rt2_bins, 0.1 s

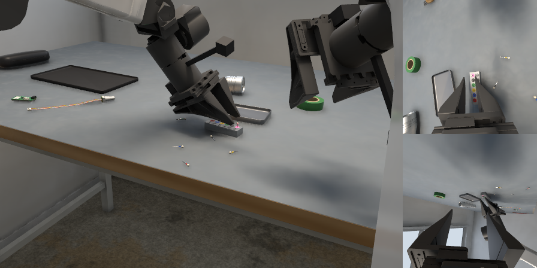R 630 -68 911, 45 68 -57, -84 54 -2, 75. L 660 98 834, 33 -49 -81, -94 -8 -33, 22. Camera 101 -252 1085, 73 55 -40, 61 -79 3

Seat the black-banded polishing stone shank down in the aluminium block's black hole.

0 128 128 128 128 128 128 0 125 129 133 151 119 119 181
